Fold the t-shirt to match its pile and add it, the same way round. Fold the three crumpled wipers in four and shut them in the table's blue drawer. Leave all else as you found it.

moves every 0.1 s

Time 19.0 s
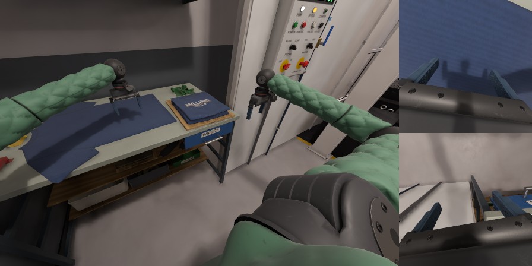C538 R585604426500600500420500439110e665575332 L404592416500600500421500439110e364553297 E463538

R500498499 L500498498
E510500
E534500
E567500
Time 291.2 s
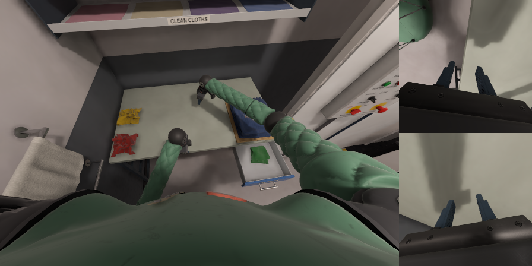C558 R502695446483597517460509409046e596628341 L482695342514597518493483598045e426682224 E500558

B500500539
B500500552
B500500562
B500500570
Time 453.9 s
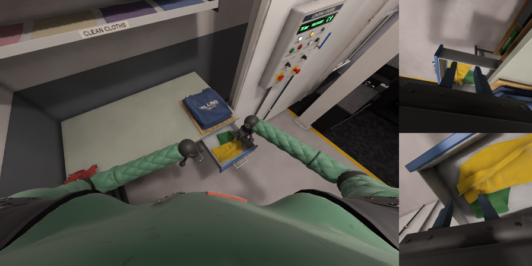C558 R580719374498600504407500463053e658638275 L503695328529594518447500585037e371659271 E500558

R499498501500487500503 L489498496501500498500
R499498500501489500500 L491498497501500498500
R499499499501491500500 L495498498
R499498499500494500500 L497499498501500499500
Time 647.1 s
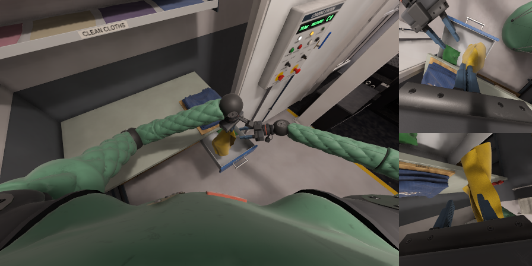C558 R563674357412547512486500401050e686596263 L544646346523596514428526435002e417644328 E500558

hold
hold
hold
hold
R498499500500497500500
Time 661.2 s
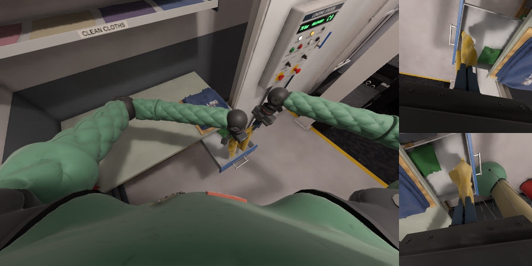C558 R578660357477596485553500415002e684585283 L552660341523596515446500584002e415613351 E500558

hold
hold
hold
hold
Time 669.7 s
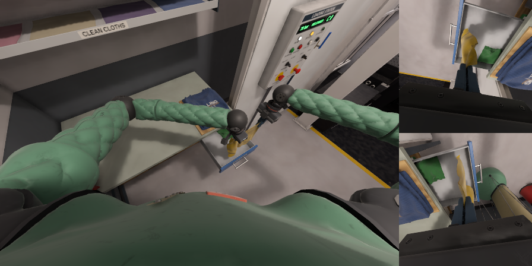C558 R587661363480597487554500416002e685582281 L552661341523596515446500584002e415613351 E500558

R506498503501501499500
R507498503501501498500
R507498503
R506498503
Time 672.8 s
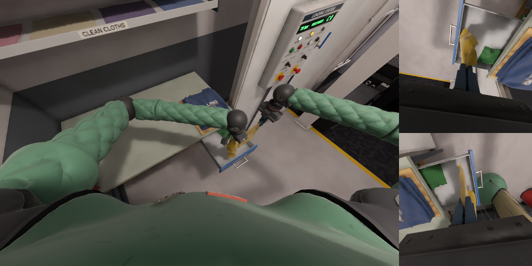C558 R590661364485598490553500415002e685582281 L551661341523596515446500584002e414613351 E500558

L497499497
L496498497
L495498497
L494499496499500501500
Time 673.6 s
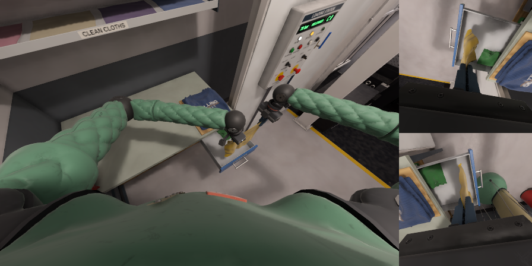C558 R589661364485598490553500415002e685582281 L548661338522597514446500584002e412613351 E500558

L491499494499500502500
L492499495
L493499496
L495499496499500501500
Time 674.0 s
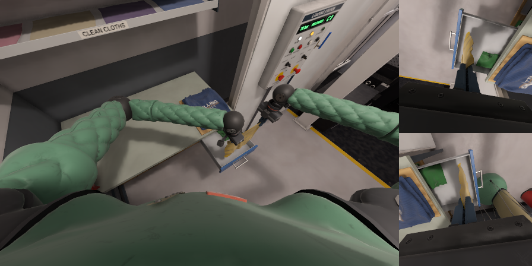C558 R589661364485598491553500415002e685582281 L546661337520597513446500584002e411613350 E500558

L496499496
hold
L497499498500500501500
hold
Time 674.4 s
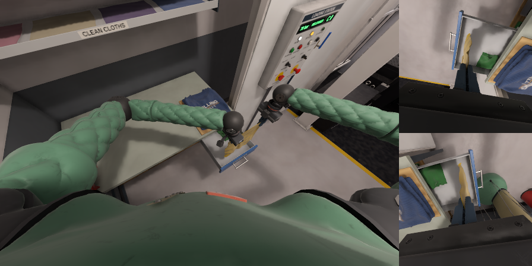C558 R589661364485598491553500415002e685582281 L545661337520597512447500585002e411613350 E500558

hold
hold
hold
hold
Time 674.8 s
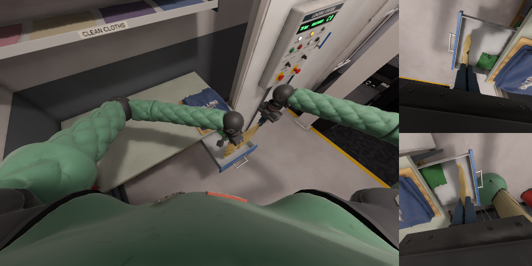C558 R589661364485598491553500415002e685582281 L545661337519597512447500585002e411613350 E500558

hold
hold
hold
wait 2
R503498495 L501498494500500500504
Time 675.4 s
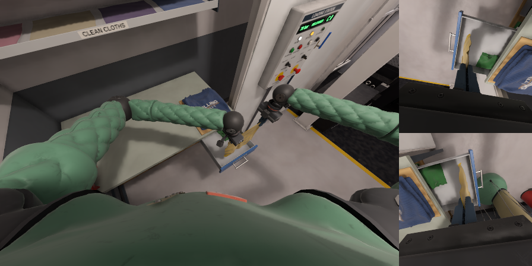C558 R589661364485598491553500415002e685582281 L545661337519597512447500585002e411613350 E500558

R506498489 L504498488500500499500
R511498481 L509498480501500499500
R513499475 L512498474502500498500
R516499470 L514497470502500498500e520509500
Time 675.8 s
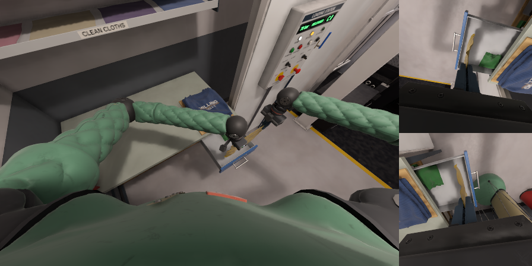C558 R592661359485599491553500415002e688578275 L549660331521597513446500584002e416616349 E500558

R516500468 L515498468501500498500e523509499
R516500469 L515498469501500498500
R514500472 L514498471501500498500
R510501478 L510498478501500498500
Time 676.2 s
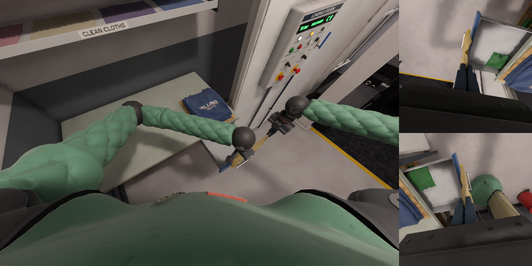C558 R599661346485599491553500415002e692571265 L556660319524596516446500584002e424620349 E500558

R507502485 L507499484501500498500
R503507492 L502504492
R501512497 L500511496
R499519499 L498519499
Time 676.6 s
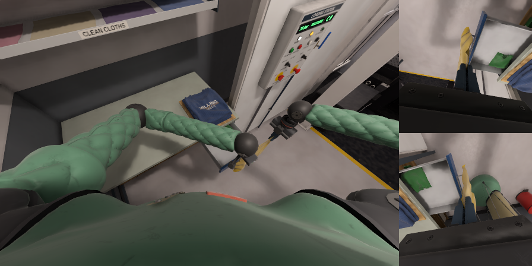C558 R601665342485598491553500415002e693570262 L558662315526595517446500584002e426623348 E500558

R499523500 L498524500
R499524499 L498525499e497507495
R498521500 L498523500
R497516504 L496518504
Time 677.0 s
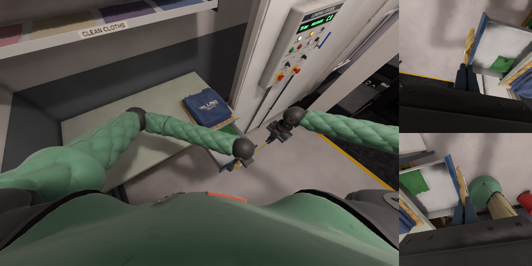C558 R601675342485598491553500415002e692574264 L558672315526595517446500584002e425626345 E500558

R494511508 L492513507499500501500
R489508515 L489509514
R487508519e490518523 L486508519499500501500
R486508521 L485508521499500502500
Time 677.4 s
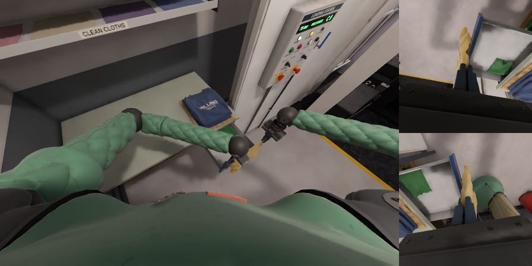C558 R598679347485598491553500415002e689580270 L555677320525596516446500584002e419626345 E500558

R486508522 L485509521
R486509520 L486509520499500502500
R487510519 L486510519499500502500e489491503
R487512519 L486511518498501503500
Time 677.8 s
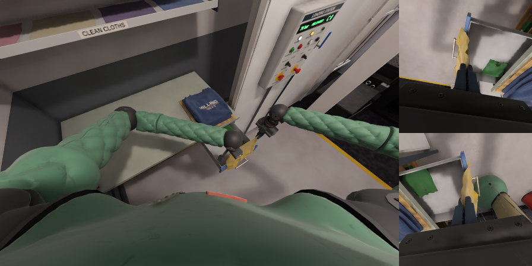C558 R592684357485598491553500415002e685587278 L549681329522597514446500584002e413623345 E500558

R487512519 L486513518498500503500
R487513518 L487513518498500503500
R488513517 L487514517499500503500
R489515516 L488515516499500502500
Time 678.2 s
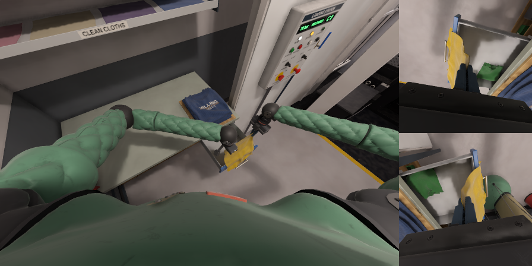C558 R587690365485598491553500415002e680594285 L544688337518598511447500585002e409622345 E500558

R490515515 L489516515499500502500
R491516514 L490516513
R491517513 L490517512499500501500
R491517511 L491518511499500501500
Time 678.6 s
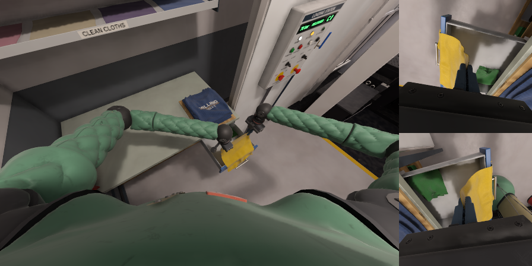C558 R583698371485598491553500415002e675601290 L540695343516598510447500585002e407622343 E500558

R492517511 L491518511e501500500
R493517510 L493518509500500502500
R494518508 L493517508
R494518507 L494517506499500502500
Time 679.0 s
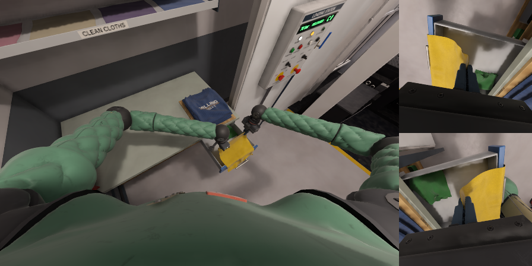C558 R581706375485598491553500415002e670606294 L537703348514599509447500585002e406623343 E500558

R495517507 L494518506
R495515508 L494516507499500501500
R494512508e487509513 L493513508499500501500
R492511511 L492511510500500501500
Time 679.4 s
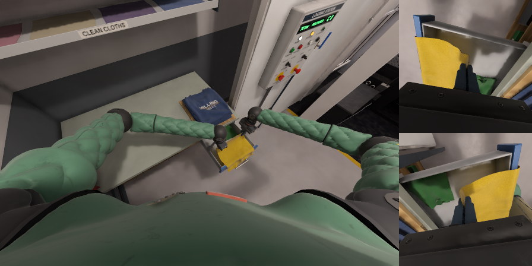C558 R578713379485598491553500415002e666610297 L535710351512599507447500585002e406624342 E500558

R490509513501500500500 L490509512501500501500
R490508515502500501500 L489508514502500501500
R490506516 L488506516
R491504512502500501500 L491504512501500501500
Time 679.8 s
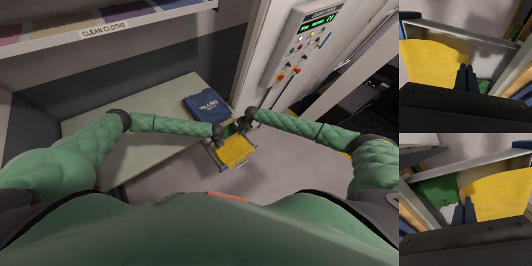C558 R575717384484598492553502415002e661614302 L532714357511599509447498585002e405624341 E500558

R494502508 L493502509501500501500
R497500504 L496501504e504497504
R498498501501500500500
hold
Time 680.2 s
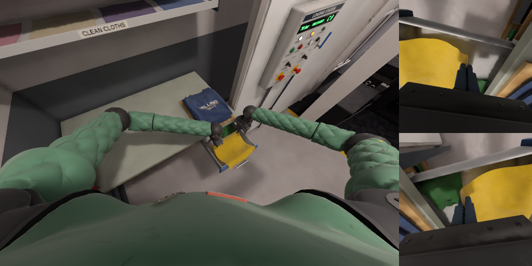C558 R573718387483598493553503415002e660615303 L530716360510599510447497585002e404623342 E500558

hold
hold
hold
hold
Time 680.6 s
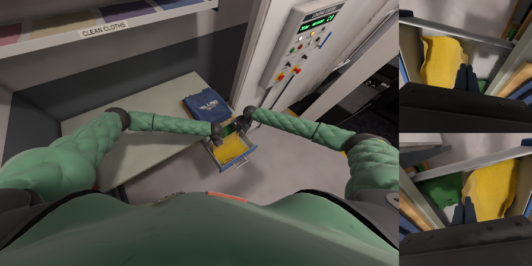C558 R573718387483598494553504415002e660615303 L530716360510599510447497585002e404623342 E500558

hold
hold
hold
R498499501501500501500 L497499501502500501500
R496500504503500501500 L495500503503500502500
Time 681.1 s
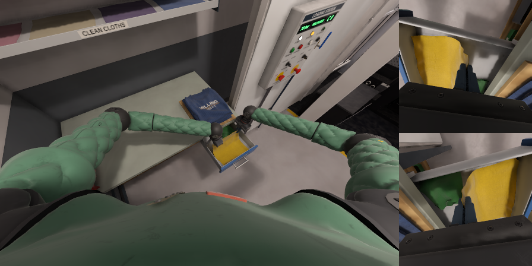C558 R573718388483598494553504415002e660615303 L529716360510599511447496584002e404623342 E500558

R494500507504500502500 L493501507504500503500
R493500509505500502500 L492501509504500503500
R493500510505500503500 L491501510505500503500
R492500509505500503500 L491501509505500503500
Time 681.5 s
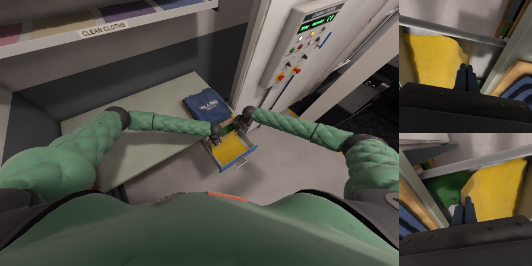C558 R570719391479598500553511416002e659616303 L527717364506598517447489584002e404622342 E500558

R492499508505500503500 L491500508505500503500
R493498508505500503500 L491500508505500503500
R493498508506500503500 L492499508506500504500
R493499507506500503500 L492499508506500504500
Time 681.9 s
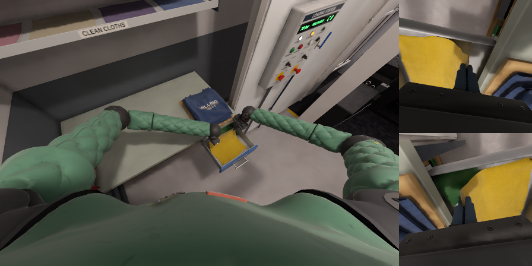C558 R567719395475597507552519417002e658618302 L524717368501597524448480583002e404621343 E500558

R493499506505500503500 L492499507506500504500
R494499505505500503500 L492499506506500503500
R495498504505500502500 L494499504505500503500
R497498503504501502500 L496499503504500503500
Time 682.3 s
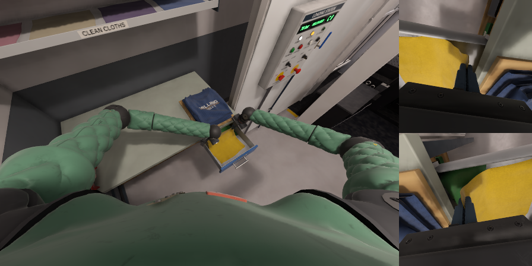C558 R565719397471595513552527419002e658619301 L521717371497595531449472581002e405621343 E500558

hold
hold
hold
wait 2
R501498496499500498500 L501499496498500499500
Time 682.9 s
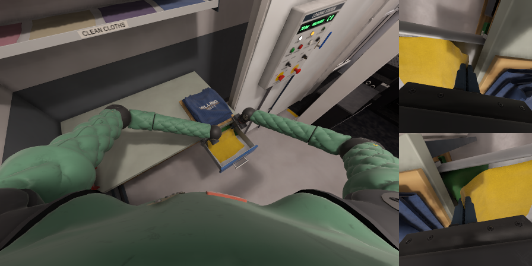C558 R565719398470594515551529419002e658619300 L521717371495594533449469581002e406621344 E500558

R504499493497500496500 L503499492496500498500e504500501
R507499489496500495500 L507499487495499497500e505502500
R509500486495500495500 L510500484494499497500
R510500483495500495500 L511501481493500497500
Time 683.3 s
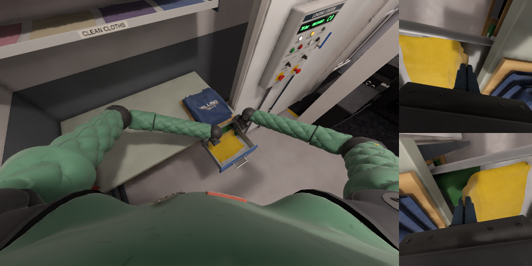C558 R567720394475596510552522417002e659618301 L524718367499596527448476582002e406621343 E500558

R511501483495500495500 L511501481493500497500
R510502483496501495500 L511502481494500498500
R510504484497501495500 L511504481495500498500
R510506484497500496500 L511505481495500498500
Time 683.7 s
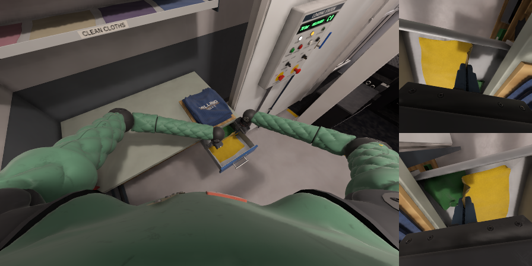C558 R572721388482598505552513416002e661617299 L529719360502598518447485584002e408625342 E500558

R510507484497500496500 L510506483495500498500
R510507484497500496500 L510508483496500498500e511507498
R510508485498500497500 L510509483496500498500
R510509486499500497500e500500500 L510510484497500499500
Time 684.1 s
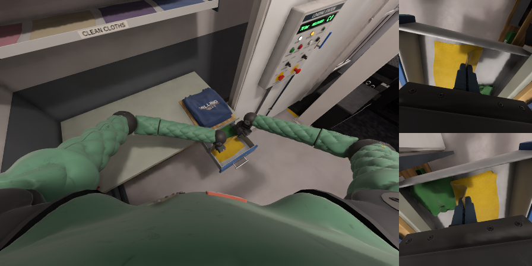C558 R576725382487599501553508416002e662616297 L533723353505599512447492584002e411628340 E500558

R509510487499500497500 L510511485497500500500
R508510488499500498500 L510511486498500500500
R508512488499500498500 L509513487498500500500
R507511489 L508513488
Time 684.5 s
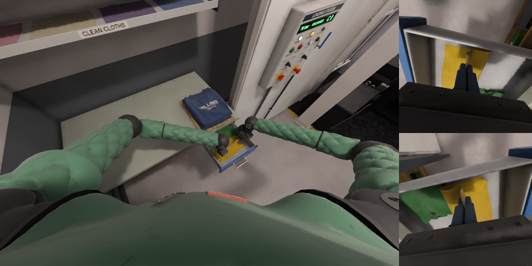C558 R580730377490599499553505415002e663616295 L538729348505599509447495585002e416632338 E500558

R506511490499500498500 L507512489498500499500
R505510492 L505511492
R504509494499500499500 L504512493
R504509495499500499500 L504512493499500499500
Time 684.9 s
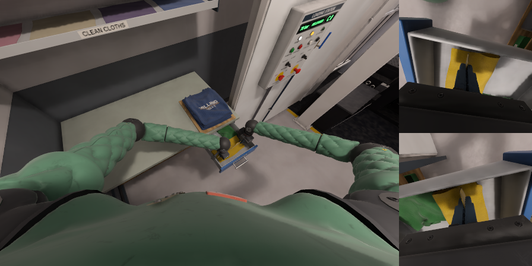C558 R582735374491600498553503415002e663618294 L540733345506600507447497585002e419636336 E500558

R503509495499500499500 L504511494
R503508495499500499500 L503510495499500499500
R503507496499500499500 L502508495499500499500
R502505497499500499500 L501506496e507502500
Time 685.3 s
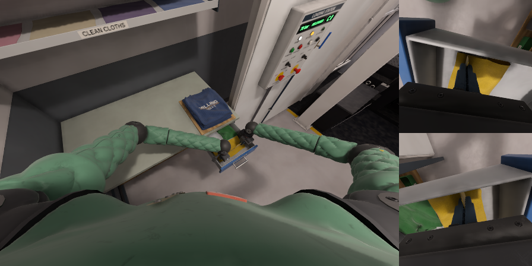C558 R584739372492600496553501415002e662619294 L542739343507600505447499585002e421639334 E500558

R501503498 L500503498499500500500
L500501499
L499500499
hold
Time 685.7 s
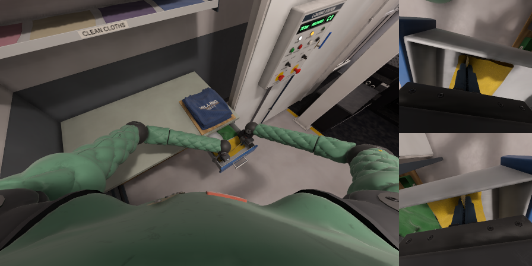C558 R584740372492600496553500415002e662620294 L543740343507600505447500585002e422639334 E500558

hold
hold
R500499498500500500510 L500499498500500500510
R501499496500500500520 L500499497500500500520
R502499494 L501499495
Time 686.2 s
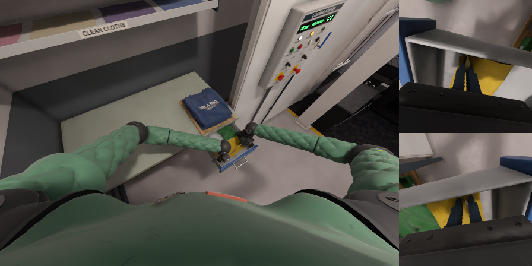C558 R585740371492600496553500415022e662619294 L543740342507600505447500585016e422639334 E500558

R502497493 L502498495500500500507
R503496493 L503496494
R504495492 L503495493
R504494492 L503494493
